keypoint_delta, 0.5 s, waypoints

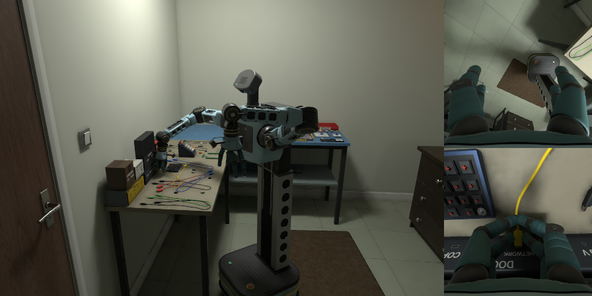R -405 767 1886, -13 99 2, -14 0 -99, 0, tips 18 -5 127, 19 5 128, -19 12 131, -19 -12 131. L 30 463 1148, 0 100 0, -46 0 89, 112, tips 19 66 131, 19 -66 131, -19 -66 131, -19 66 131. Base. Camera 1600, 0 31 95, 100 1 0

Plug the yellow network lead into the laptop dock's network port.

R483501502499499505497499496t500525482i500464468m500455461r500544462 L498500500501500500501500500
